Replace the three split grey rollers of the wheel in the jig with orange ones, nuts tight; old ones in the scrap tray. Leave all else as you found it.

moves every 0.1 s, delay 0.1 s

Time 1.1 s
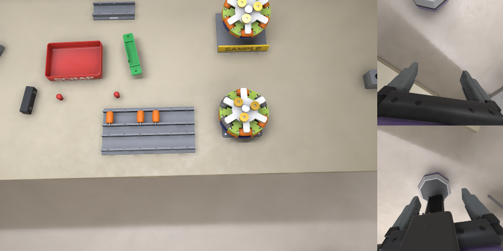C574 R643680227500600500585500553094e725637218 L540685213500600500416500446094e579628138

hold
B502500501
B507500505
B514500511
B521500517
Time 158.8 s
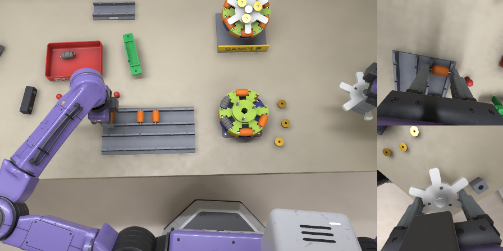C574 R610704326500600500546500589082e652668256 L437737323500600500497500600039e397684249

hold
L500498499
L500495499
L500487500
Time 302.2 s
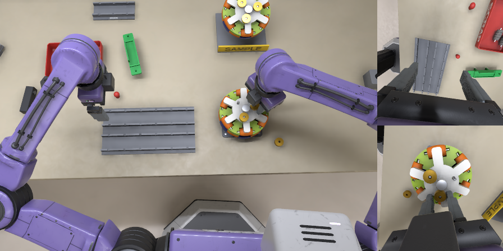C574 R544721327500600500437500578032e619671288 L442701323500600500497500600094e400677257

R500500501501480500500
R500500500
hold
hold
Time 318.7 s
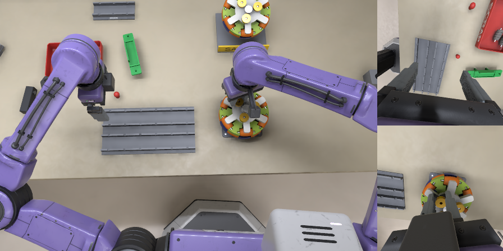C574 R531721330500600500595500532025e600650285 L442701323500600500497500600094e400677257

R502500500500522500500e497493496
R502500500500521500500
R501500500500515500500
hold
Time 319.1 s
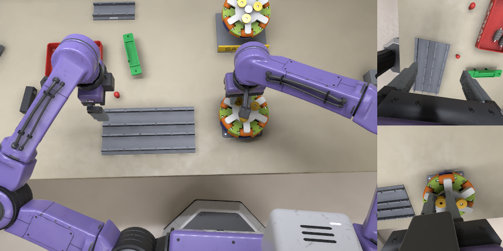C574 R531721330500600500600500504025e598647284 L442701323500600500497500600094e400677257

hold
hold
hold
R500500500500498500514
R499500500500492500507
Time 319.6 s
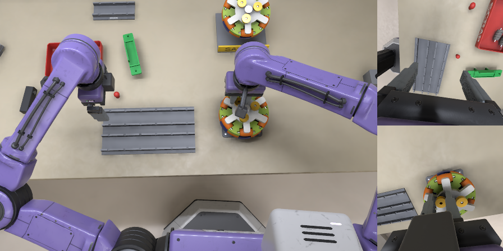C574 R531721330500600500600500498025e598647283 L442701323500600500497500600094e400677257

R499500500500485500500
R499500500500480500500
R499500500500478500500e505509505
R498500499500477500500
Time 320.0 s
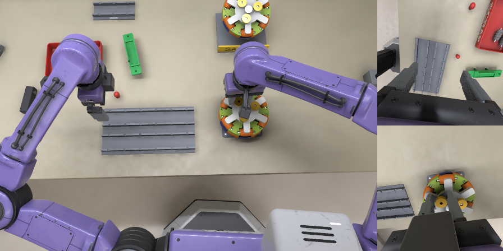C574 R531721330500600500599500513032e598648284 L442701323500600500497500600094e400677257

R498500499500475500500
R497500498500462500500e506514508
R497500497500447500500
R497500497500436500500e509524511
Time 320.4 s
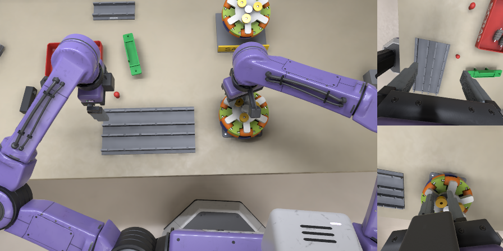C574 R530721330500600500590500544032e600651286 L442701323500600500497500600094e400677257

R497500496500433500500
R498500495500432500500e508526510
R499500495500436500500e507524509
R500500497500456500500e506518506
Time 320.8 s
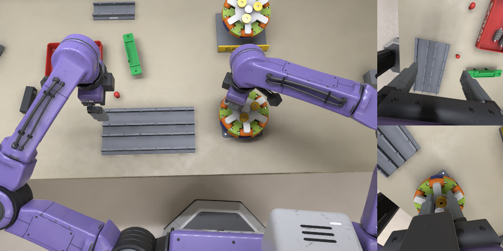C574 R529721329500600500520500598032e604662290 L442701323500600500497500600094e400677257

R500500499500482500488
R500500501500517500500
R500500503500544500500e495484495
R501500504500562500500
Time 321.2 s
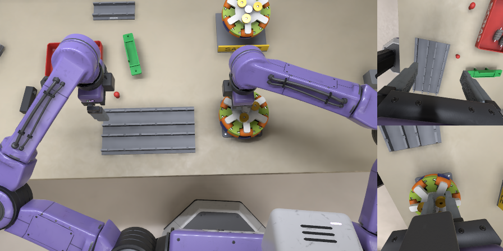C574 R529721328500600500499500600025e604663291 L442701323500600500497500600094e400677257

R502500505500567500500e492477491
R503500504500568500500e491476490
R504500503500568500500e491477489
R504500502500568500500e490476488
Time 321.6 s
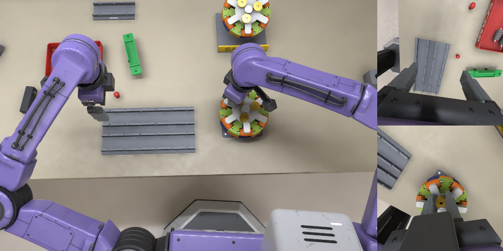C574 R530721330500600500577500564025e601653287 L442701323500600500497500600094e400677257

R505500502500564500500e490478488
R503500501500545500500e493485491
R502500500500522500515
R500500500500499500507
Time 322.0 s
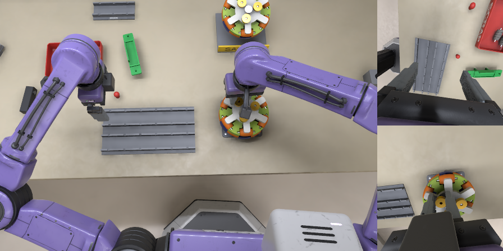C574 R531721330500600500600500504025e599648284 L442701323500600500497500600094e400677257

R499500500500486500500
R499499500500479500500
R499499500500477500500
R498500500500477500500e504510506
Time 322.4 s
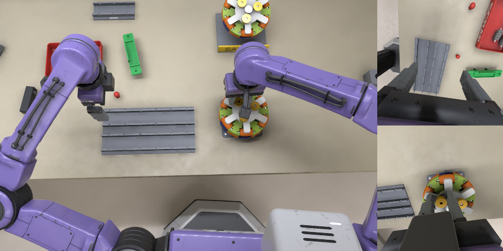C574 R531721330500600500599500512032e599648284 L442701323500600500497500600094e400677257

R498500499500475500500
R497500498500462500500
R497500497500447499500e507519509
R496500497500436500500
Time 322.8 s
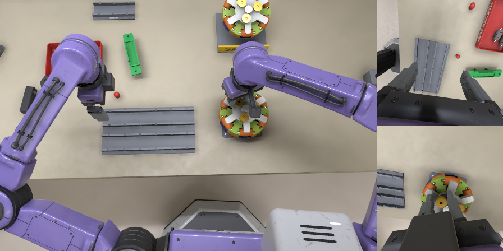C574 R530721330500600500590500544032e600652286 L442701323500600500497500600094e400677257

R497500496500433500500e508526511
R498501496500432500500e508525510
R499501495501436500500e508524509
R500500497501456500500
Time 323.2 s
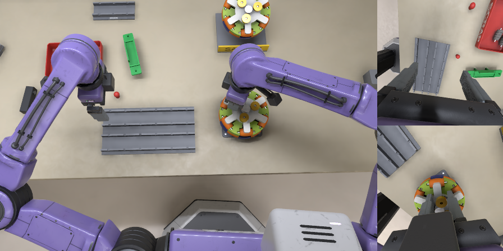C574 R529721329500600500530500595032e603660290 L442701323500600500497500600094e400677257

R500500498500478500500
hold
hold
hold
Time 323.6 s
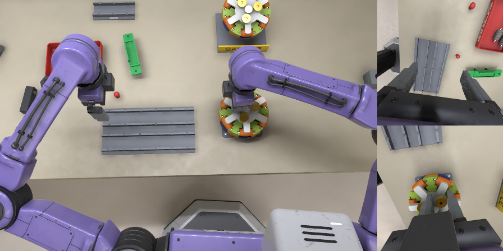C574 R529721328500600500491500600032e605664291 L442701323500600500497500600094e400677257

R501500502500523500489
R501500503500546500500e495483494
R501499505500564500500
R502499504500568500500e492477491
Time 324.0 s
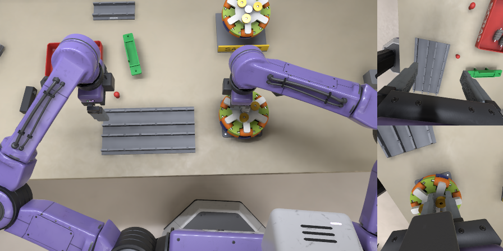C574 R529721329500600500515500599025e604661290 L442701323500600500497500600094e400677257

R503499504500569500500e492477490
R504499503500568500500e492477489
R505499502500568500500e491476488
R505499501500564500500e491477487
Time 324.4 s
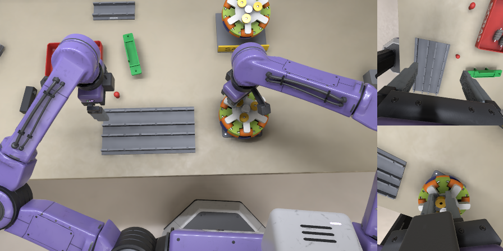C574 R530721330500600500583500555025e601653287 L442701323500600500497500600094e400677257

R504499501500545500500e493484491
R502499500500519500514e497494496
R499499500500483500507
R497499499500458500500e506515509
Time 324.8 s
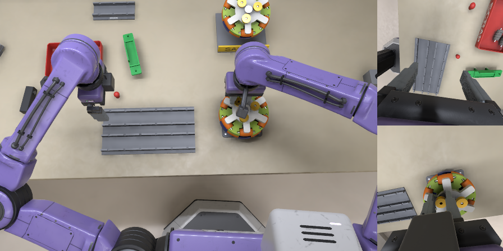C574 R531721330500600500600500499039e599647284 L442701323500600500497500600094e400677257

R497500499500454500500
R498501499501463500500
R498501499501473499500
R498500499500476500500e503509505
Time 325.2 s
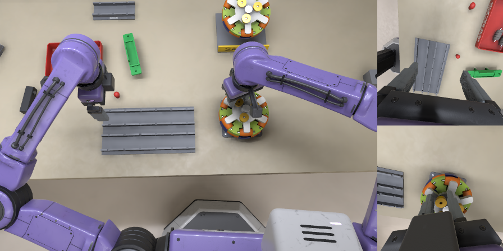C574 R530721330500600500587500549032e601652286 L442701323500600500497500600094e400677257

R498500499500477500500
R499500499500475500500
R499500497500462499500e505515506
R498499496500448499500
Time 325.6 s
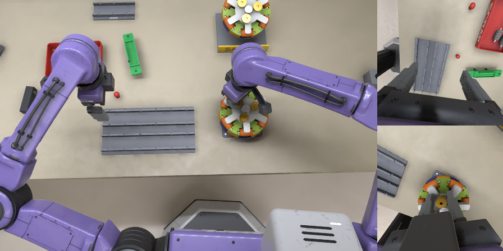C574 R530721330500600500572500569032e602655288 L442701323500600500497500600094e400677257

R498500495500437500500e508524509
R499500496500437500500e508523508
R500501497500455500500e505518506
R500500498500481500489
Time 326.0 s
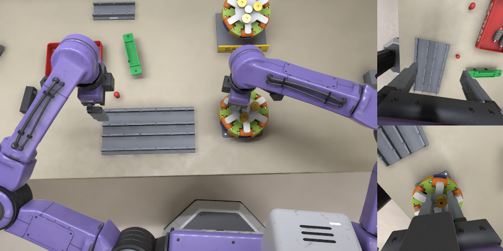C574 R529721328500600500503500600032e604664291 L442701323500600500497500600094e400677257

R500500501500517500500
R500500503500545500500e495484495
R501500504500562500500
R502500504500567500500e492477491
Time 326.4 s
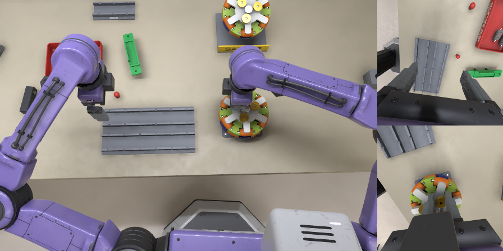C574 R529721329500600500525500597025e603660290 L442701323500600500497500600094e400677257

R503500504500568500500e492476490
R504500503500568500500e492477489
R505500502500568500500e491476488
R505500502500564500500e491478487
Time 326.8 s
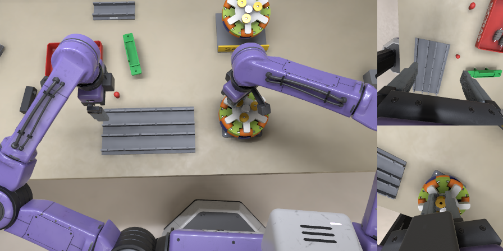C574 R530721330500600500588500547025e600651286 L442701323500600500497500600094e400677257

R504500501500545500500e493484491
R502499500500522500514e497493495
R500499500500499500507
R499499500500486500500
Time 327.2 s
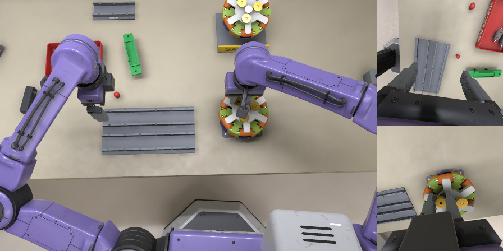C574 R531721330500600500600500499039e598647284 L442701323500600500497500600094e400677257

R499500500500479500500
R499500500500477500500
R498500500500477500500
R498500499501475500500e504510506
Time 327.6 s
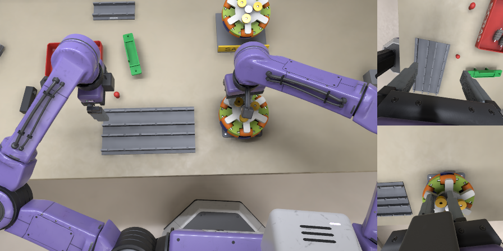C574 R531721330500600500598500519032e599649284 L442701323500600500497500600094e400677257

R497500498501462500500
R497500497500447500500e508520511
R497500497500436500500
R497500496500433499500e508525511
